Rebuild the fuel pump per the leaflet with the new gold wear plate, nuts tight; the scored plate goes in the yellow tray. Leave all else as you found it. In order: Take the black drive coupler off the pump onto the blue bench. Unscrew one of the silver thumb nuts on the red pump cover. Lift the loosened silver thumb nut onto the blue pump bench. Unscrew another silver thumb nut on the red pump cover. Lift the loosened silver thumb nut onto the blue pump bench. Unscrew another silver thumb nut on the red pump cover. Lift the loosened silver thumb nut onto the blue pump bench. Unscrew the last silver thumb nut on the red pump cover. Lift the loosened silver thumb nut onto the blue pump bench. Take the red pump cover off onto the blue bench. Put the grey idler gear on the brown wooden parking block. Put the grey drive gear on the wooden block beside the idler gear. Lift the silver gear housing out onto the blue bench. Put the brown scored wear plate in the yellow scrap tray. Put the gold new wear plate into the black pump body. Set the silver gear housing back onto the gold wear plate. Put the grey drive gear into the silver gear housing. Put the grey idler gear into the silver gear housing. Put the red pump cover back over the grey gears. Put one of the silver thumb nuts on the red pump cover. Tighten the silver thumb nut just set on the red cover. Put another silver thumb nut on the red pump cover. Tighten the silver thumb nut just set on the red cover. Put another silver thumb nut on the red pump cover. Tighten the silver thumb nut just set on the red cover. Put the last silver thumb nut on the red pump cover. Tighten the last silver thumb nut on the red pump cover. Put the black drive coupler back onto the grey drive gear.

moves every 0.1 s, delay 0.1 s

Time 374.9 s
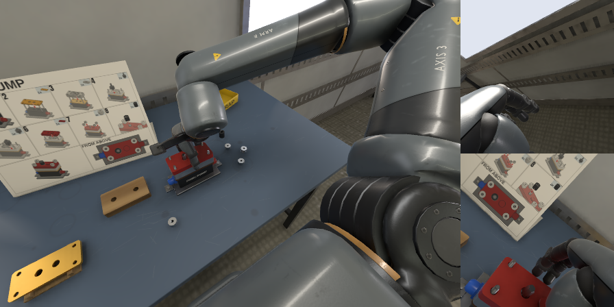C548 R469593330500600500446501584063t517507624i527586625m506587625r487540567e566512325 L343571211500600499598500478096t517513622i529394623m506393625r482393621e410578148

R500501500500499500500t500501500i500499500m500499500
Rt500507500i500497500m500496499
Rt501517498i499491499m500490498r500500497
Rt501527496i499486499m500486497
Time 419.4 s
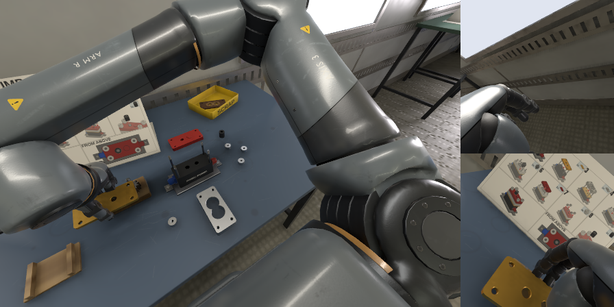C548 R432589295500600500445500584053t516513624i527582625m506582624r487542557e511516325 L343571211500600499598499478096t517513622i529394623m506393625r482393621e410578148

R548485544
R548490543
R547496542
R543500540
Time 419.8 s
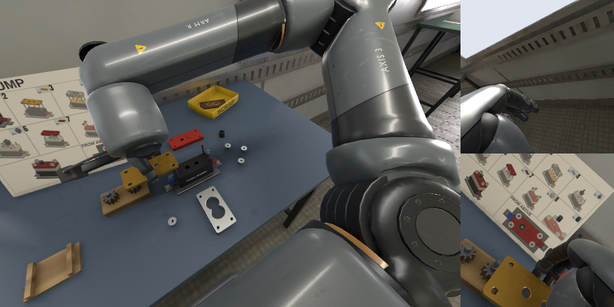C548 R452584314500600500445500584053t516513624i527582625m506582624r487542557e541515332 L343571211500600499598499478096t517513622i529394623m506393625r482393621e409578148

R536501534
R529501526500501500500
R520501518
R512500511
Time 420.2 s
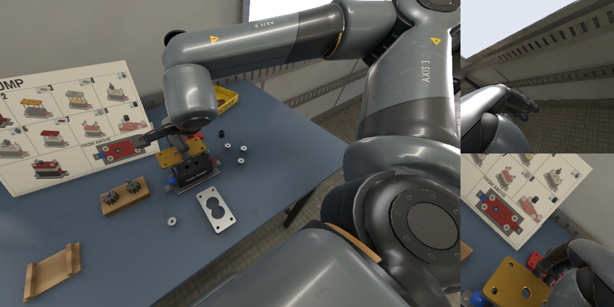C548 R467585328500600500446500584053t516513624i527582625m506582624r487542557e565520329 L343571211500600499598500478096t517513622i529394623m506393625r482393621e409578148

R505500505
hold
R500499500
hold
hold
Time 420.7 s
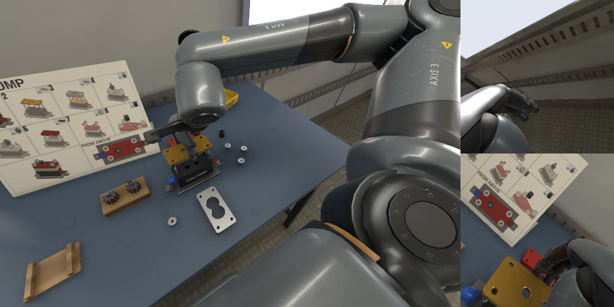C548 R470585330500600500446500584053t516513624i527582625m506582624r486542557e570521327 L343571211500600499598500478096t517513622i529394623m506393625r482393621e409578148

R500501500
R499504500
R499506499
R500505499
R501504500t503520497r500501499
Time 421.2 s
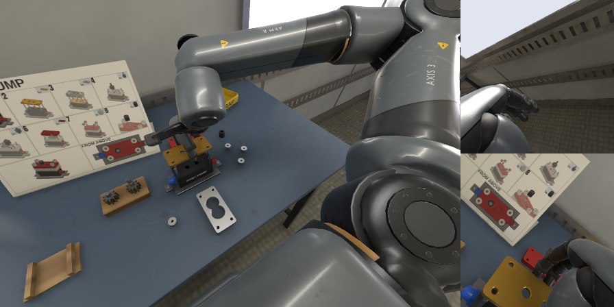C548 R469587330500600500446500584053t516513624i527582625m506582624r487542557e569521328 L343571211500600499598500478096t517513622i529394623m506393625r482393621e409578148

R500504500e499498500
R500505500e498498500
R500505500
R500509500
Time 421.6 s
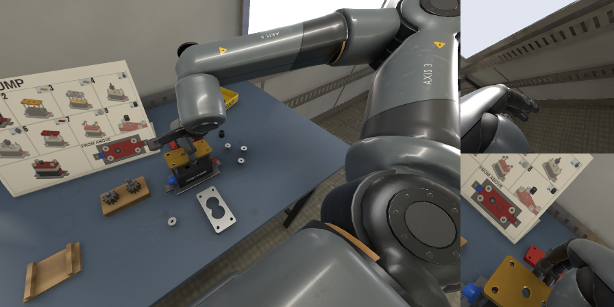C548 R469590330500600500446500584053t517513624i527582625m506582624r486543556e568521328 L343571211500600499598500478096t517513622i529394623m506393625r482393621e409578148

R500513500
R500515500
R500515500
R500514500
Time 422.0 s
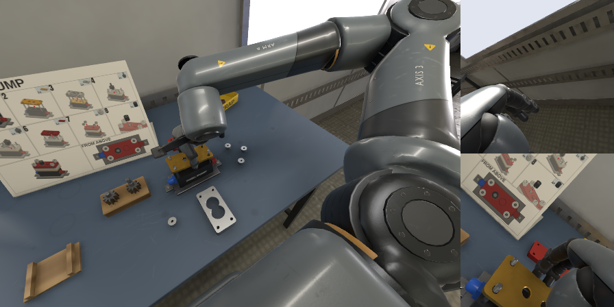C548 R469595330500600500446500584053t517513624i527582625m506582624r486543556e567523329 L343571211500600499598500478096t517513622i529394623m506393625r482393621e409578148

R500512500500500500500
R500509500
R500507500t501515498i500492499m500493499
R500504500t500505500i500497500m500497500
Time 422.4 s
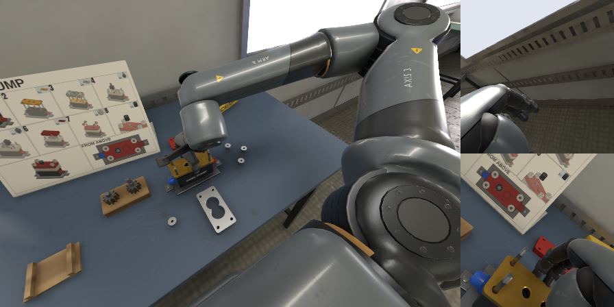C548 R469601330500600500446500584053t517513624i527582625m506582624r486543556e566525331 L343571211500600499598500478096t517513622i529394623m506393625r482393621e409578148

R500503500t500499500i500501500m500501500
Rt500499500i500502500m500502500
R501501499500499500500t500499500i500502500m500502500
Rt500498500i500503500m500503500
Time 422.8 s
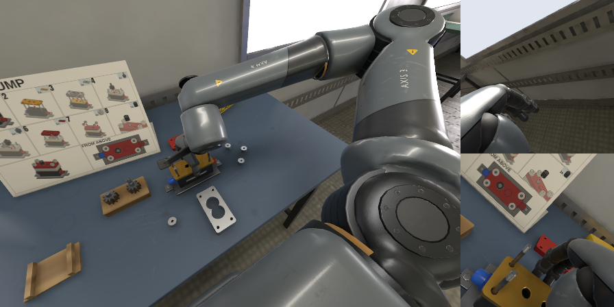C548 R469602330500600500446500584056t517510624i527583625m506583624r486543556e565525331 L343571211500600499598500478096t517513622i529394623m506393625r482393621e409578148

R500500500t500494500i501506500m500505500r500499502
Rt500494500m500506500r500498505
Rm500503500r500497506
R500498500i500501500m500501500r500498507
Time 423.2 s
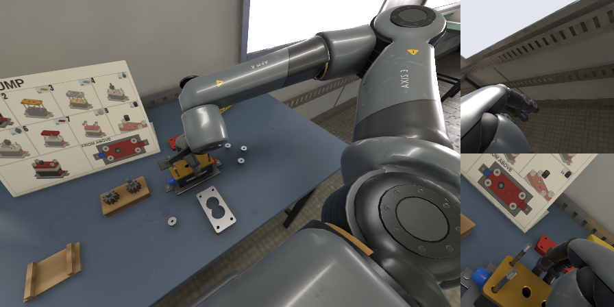C548 R469602330500600500445500584066t517506624i527588625m506588624r487542558e566526331 L343571211500600499598500478096t517513622i529394623m506393625r482393621e409578148

R500491500r500499505
R500483500r500500504
R500475500
R501469500
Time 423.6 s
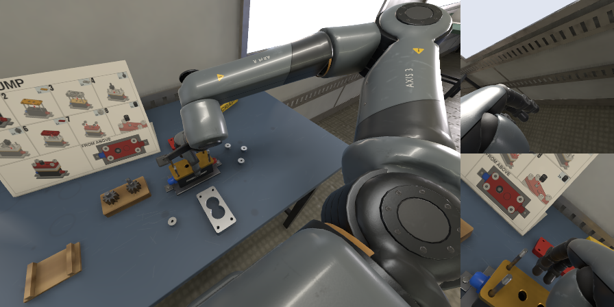C548 R469598330500600500445500584069t517504624i527589625m506589624r487540565e567524330 L343571211500600499598500478096t517513622i529394623m506393625r482393621e409578148

R501466500r500500501
R501467499499502500500e504488492
R503474495499508500500
R506481490500516500500
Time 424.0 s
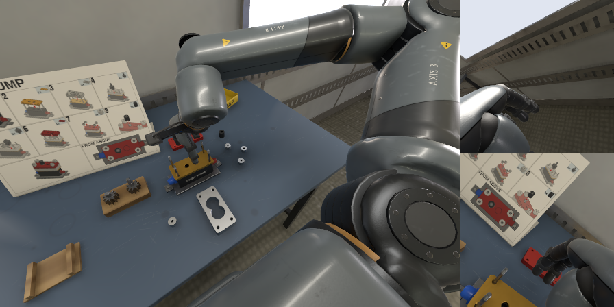C548 R469585330500600500446500584069t517504624i527589625m506589624r487540566e570520327 L343571211500600499598500478096t517513622i529394623m506393625r482393621e409578148

R511492482500527499500
R515500475500537499500
R518505470500546499500e453485508
R519508468500550499500e448487507
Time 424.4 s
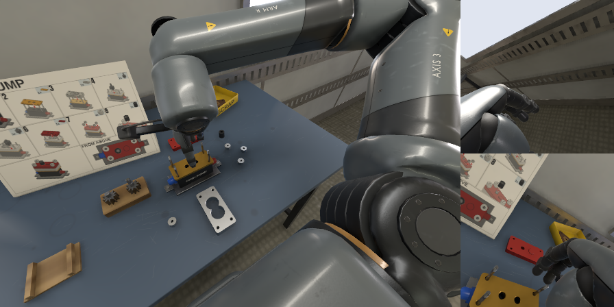C548 R474580323500600499481501598069t517504624i527589625m506589624r487540567e562515328 L343571211500600499598500478096t517513622i529394623m506393625r482393621e409578148

R519514469501549499500e448486502
R519522471501546499500e453483495
R517532475500540499500e458493497
R514540479500533499500e464510505
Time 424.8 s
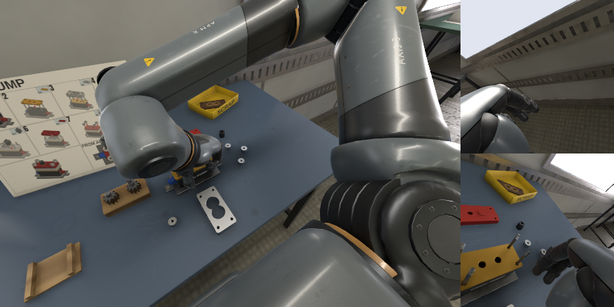C548 R482586309499600500550501586069t517504624i527589625m506589624r487540567e541509328 L343571211500600499598500478096t517513622i529394623m506393625r482393621e410578148

R511540485499525499500e471518508
R508534489499519500500
R506524491500513500500
R504515494500508500500
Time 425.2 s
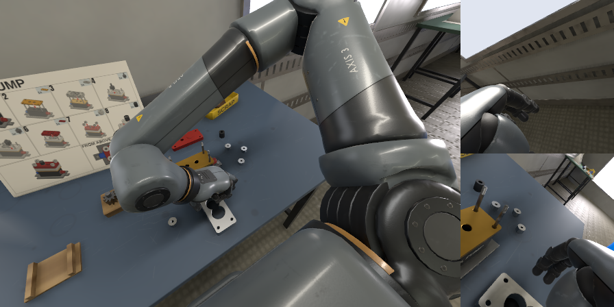C548 R487602302500600500580500559069t517504624i527589625m506589624r487540567e529514330 L343571211500600499598500478096t517513622i529394623m506393625r482393621e410578148

R502507497
hold
R500500500500500500500
hold
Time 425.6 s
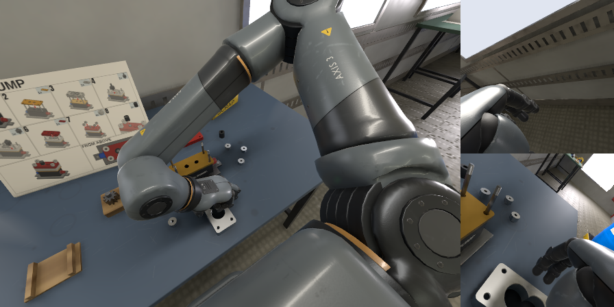C548 R488607300500600500585500553069t517504624i527589625m506589624r487540567e526517331 L343571211500600499598500478096t517513622i529394623m506393625r482393621e410578148

R500500500
R500503501
R500507501
R500512500
R500516500t500502500i500497500m500497500
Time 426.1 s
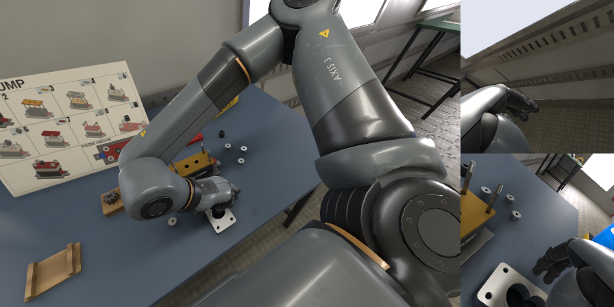C548 R488608301500600500585500553069t517504624i527589625m506589624r487540567e525518332 L343571211500600499598500478096t517513622i529394623m506393625r482393621e410578148

R500513500t500508500i499492500m500492500
R499507500t500504500i500498500m500496500
R500502500t500507500i500497500m500497500r500500499
Rt501516499i500493500m500493499r500500497
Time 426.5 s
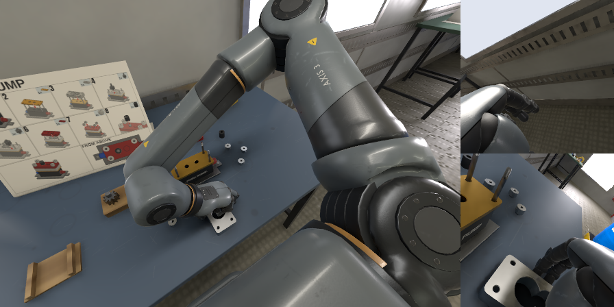C548 R488613301500600500585500553059t517509624i527584625m506584625r487540567e523521332 L343571211500600499598500478096t517513622i529394623m506393625r482393621e410578148

Rt502525497i499487499m500488498
Rt502525496i499487499m500487498r500500497
Rt502526495i499486498m500485497r500500497
Rt502526495i499486498r500500497
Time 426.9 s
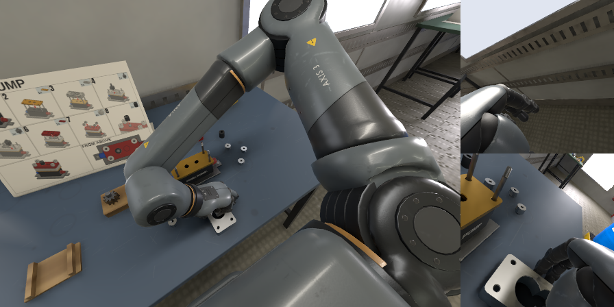C548 R488613301500600500585500553053t517513624i527582625m506583624r487540564e523521332 L343571211500600499598500478096t517513622i529394623m506393625r482393621e410578148

R500498500r500500497
R500491500r500500497
R499482501500498500500
R498468504500494500500r500501497
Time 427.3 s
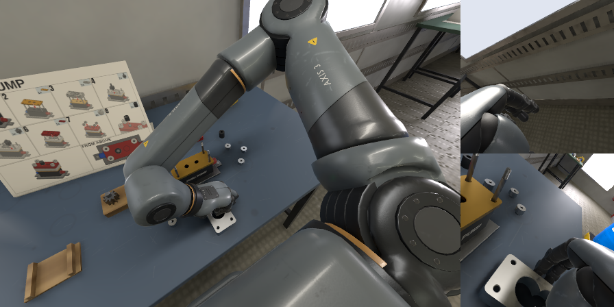C548 R488612301500600500585500553052t517513624i527582625m506582624r487540560e524520332 L343571211500600499598500478096t517513622i529394623m506393625r482393621e410578148

R496455507500489500500
R493450511500483500500
R491452515500477500500e529470484
R488461519500470500500r500502499e530471482
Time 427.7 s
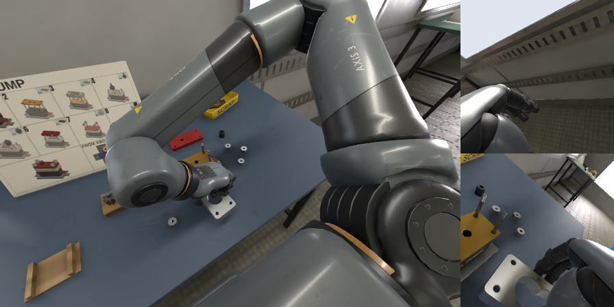C548 R486595304500600500575501566052t517513624i527582625m506582624r487541557e533512330 L343571211500600499598500478096t517513622i529394623m506393625r482393621e410578148

R486473522500464500500e532485489
R483485527500458500500e536499496
R481495531500454500500
R481499532500452500500
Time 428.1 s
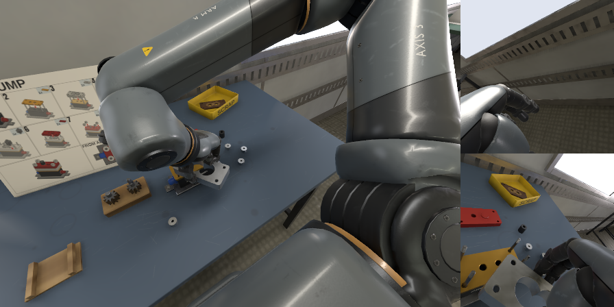C548 R480583314500600499532501595052t517513624i527582625m506582624r486543556e547505325 L343571211500600499598499478096t517513622i529394623m506393625r482393621e410578148

R482499529500455501500
R485499524501462501500
R488499520501469501500
R491499514500479501500
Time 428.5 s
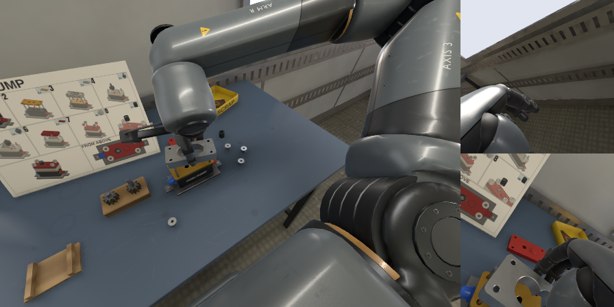C548 R472582326501600499467501594052t517513624i527582625m506582624r486543556e564512325 L343571211500600499598500478096t517513622i529394623m506393625r482393621e409578148

R494500509500487501500
R497500504500493501500
hold
hold
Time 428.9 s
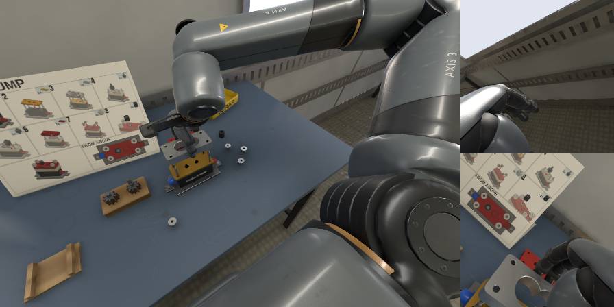C548 R469582330500600500446500584052t517513624i527582625m506582624r486543556e570515324 L343571211500600499598500478096t517513622i529394623m506393625r482393621e410578148

hold
hold
R500503500
R499506499500500499500
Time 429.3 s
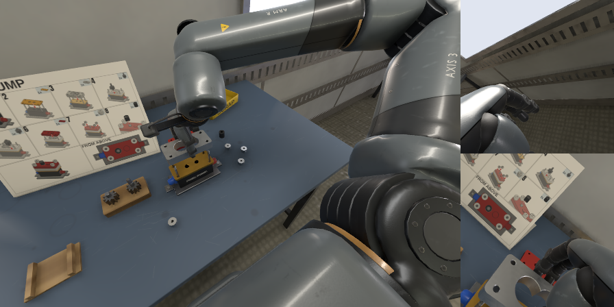C548 R469582330500600500446500584052t517513624i527582625m506582624r486543556e570515324 L343571211500600499598500478096t517513622i529394623m506393625r482393621e410578148

R499507499
R500506500
R501505500
R501504499
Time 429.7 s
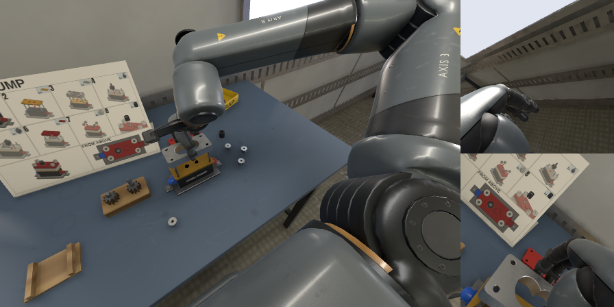C548 R469586330501600500446501584052t517513624i527582625m506582624r486543556e568516325 L343571211500600499598500478096t517513622i529394623m506393625r482393621e410578148

R500504499
R500506500
R500509500
R500512500
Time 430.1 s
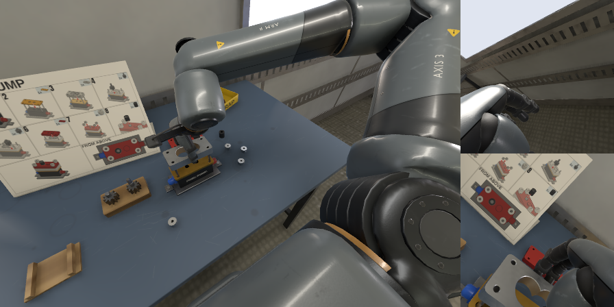C548 R469589330501600500446501584052t517513624i527581624m506582624r486543556e568516326 L343571211500600499598500478096t517513622i529394623m506393625r482393621e410578148

R500514500
R500514500
R500512500
R500511500t502521497i499490499m500490498
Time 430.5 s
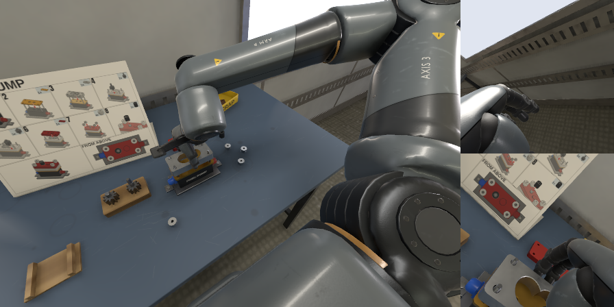C548 R469595330501600500446501584052t517513624i527581624m506582624r486543556e566518327 L343571211500600499598500478096t517513622i529394623m506393625r482393621e410578148

R500509500t500507500i500497500m500496500
R500506500t500499500i500501500m500501500
Rt500499500i500501500m500501500
Rt500499500i500502500m500502500
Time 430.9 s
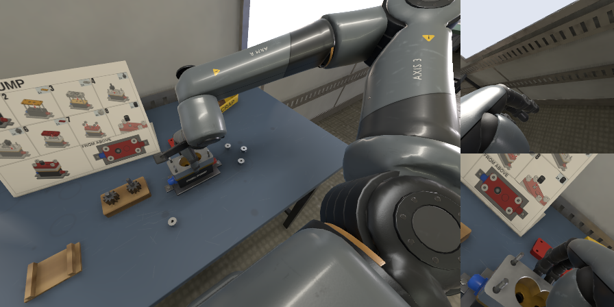C548 R469598330501600500446500584055t516511624i527582625m506583625r486543556e565519329 L343571211500600499598500478096t517513622i529394623m506393625r482393621e410578148

Rt500498500i500502500m500502500
Rt500494500i501506500m500506500r500499502
Rt501493500i501506500m500507500r500499505
Rt501495500m500504500r500499505
R500499500r500499505
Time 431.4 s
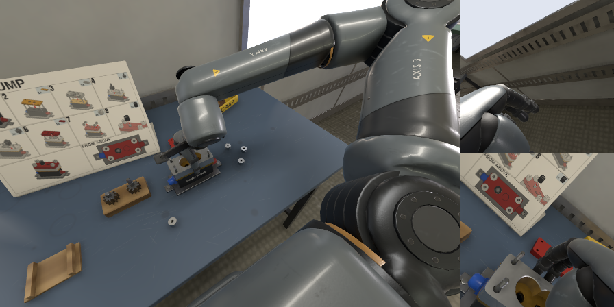C548 R469598330501600500446501584068t517505624i527589625m506589625r487542559e565519329 L343571211500600499598500478096t517513622i529394623m506393625r482393621e410578148

R500492500r500499505e503495497
R500483500r500499504e505493494
R500475500r500499504e508492493
R500470499t500501500i500497500m500497500
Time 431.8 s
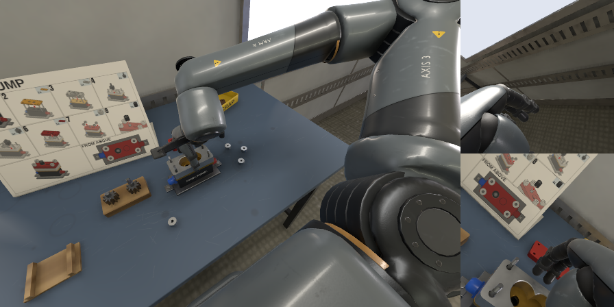C548 R469593330501600500446501584069t517504624i527590625m506589625r487541565e566517327 L343571211500600499598500478096t517513622i529394623m506393625r482393621e410578148

R497470498t500507500i499491500m500492500
R491474497t500510500i499487500m500488500
R481483493t500510500i499488500m500488500
R470493488t500510500i499488500m500488500
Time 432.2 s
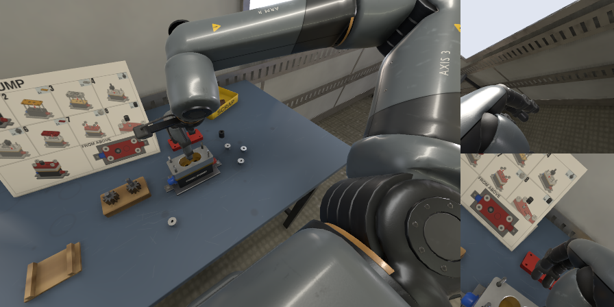C548 R466581329501600500446500584053t517510624i527580625m506580625r487540567e567515325 L343571211500600499598500478096t517513622i529394623m506393625r482393621e409578148

R457501484500501500500t500509500i499488500m500488500e447489509
R447507480t500509500i499489500m500489500e435490507
R445514479500501501500t500510500i500495500m500494500e432496504
R449519480500502501500t500501500i500499500m500499500e437503501
